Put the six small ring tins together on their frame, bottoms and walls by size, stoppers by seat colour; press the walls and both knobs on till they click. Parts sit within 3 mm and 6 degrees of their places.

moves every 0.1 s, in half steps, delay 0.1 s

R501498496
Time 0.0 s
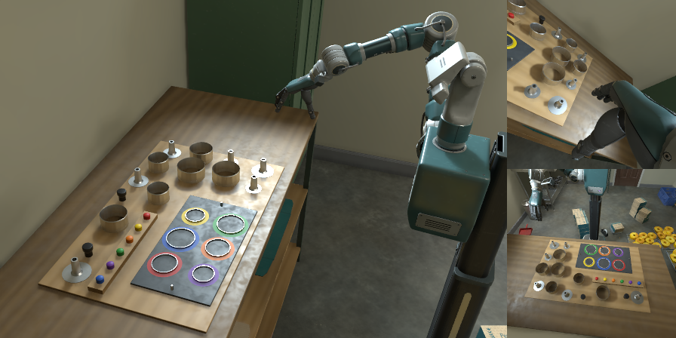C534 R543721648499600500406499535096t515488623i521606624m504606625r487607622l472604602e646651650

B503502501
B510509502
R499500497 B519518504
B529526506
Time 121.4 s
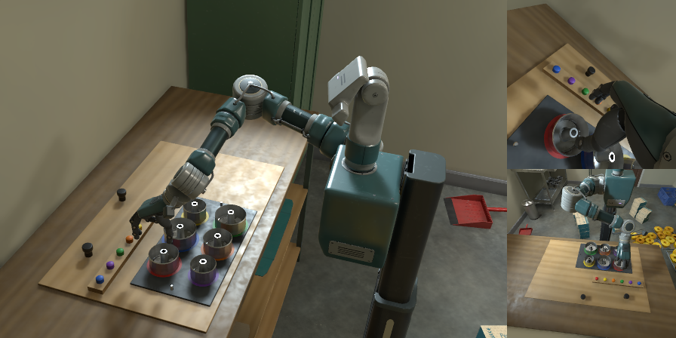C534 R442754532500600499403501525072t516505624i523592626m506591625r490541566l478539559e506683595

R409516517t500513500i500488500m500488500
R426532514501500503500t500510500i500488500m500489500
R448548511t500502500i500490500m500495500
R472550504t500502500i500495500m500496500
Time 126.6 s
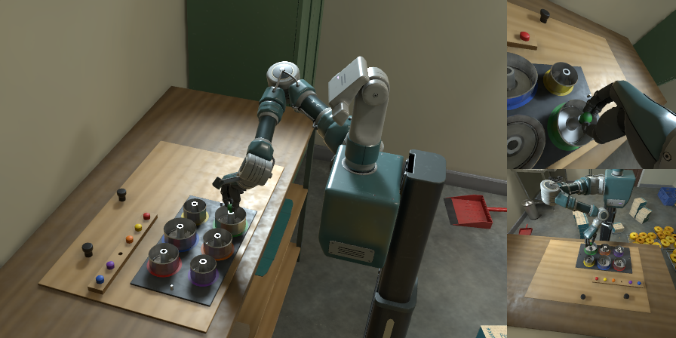C534 R495760574499600502454498589012t515531624i524559625m507556625r490543556l478541551e531684623

R501524496t502517494
R501524496t503519494i498489496m499493497
R501522498t503521492i497487495m499492496
R503520499t503522492
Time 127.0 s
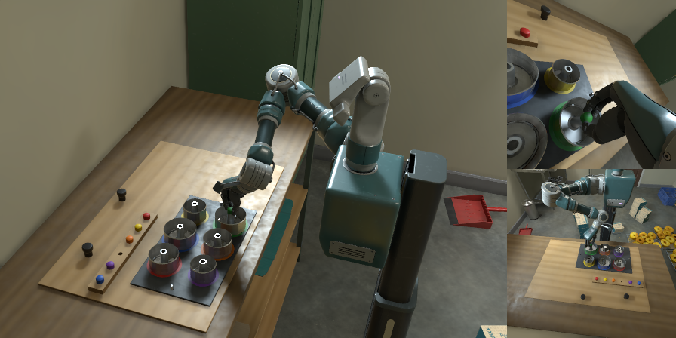C534 R495763574498600502454497589012t515531624i524559625m506556624r490543556l478541551e531686623

Rt504522492
Rt503523492i498488496m500491496
R503508497
R503500497
hold
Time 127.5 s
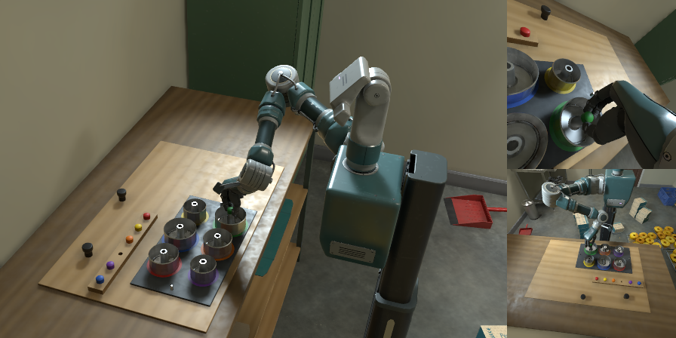C534 R495764574498600502454497589011t514531623i524559625m507555624r490543556l478541551e531686623

hold
hold
Rt502511497i498494498m499495498
R501500496t500499500i500499500m500499500
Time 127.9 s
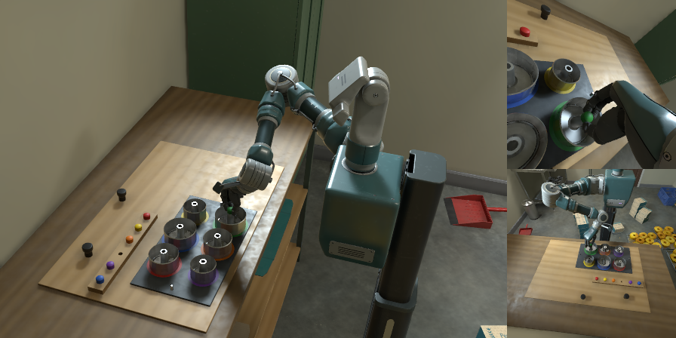C534 R495764574498600502454497589011t514531624i525559625m507555624r490543556l478541551e531686623

Ri500501500m500501500
Rt500499500i500502500m500502500
Rt500499500i500502500m500503500
Rt500498500i500502500m500503500
Rt500491500i500509500m500513500r500498504l500500502
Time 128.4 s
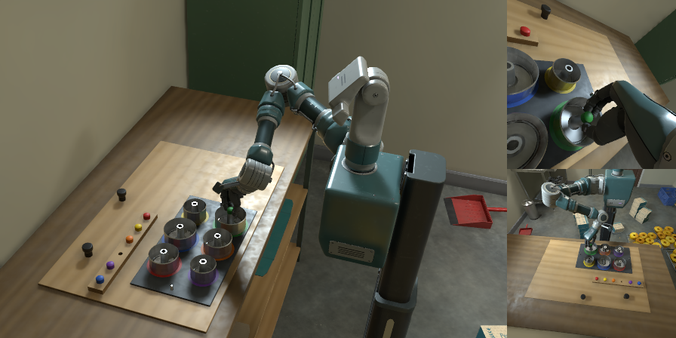C534 R495764574499600502454498589017t514528624i525562626m506558625r490543556l478541551e531686623

Rt501491500i499510499m500514500l500499503
Rt501495501i499508500m500511501r500498507l501498506
Rr500500504l500499503
Rt500501500r500500504
